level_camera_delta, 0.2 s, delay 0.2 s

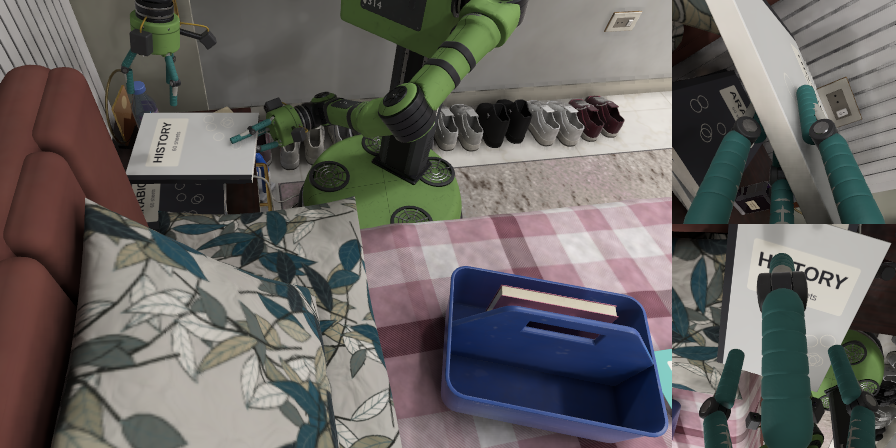R -317 638 794, -15 97 -19, -73 2 68, 85. L -180 780 797, -84 2 -54, -2 -100 -1, 22. Camera 1016, 4 80 60, 100 -5 0

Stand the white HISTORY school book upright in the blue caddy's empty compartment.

R501499500500500500500 L565411460507486485478
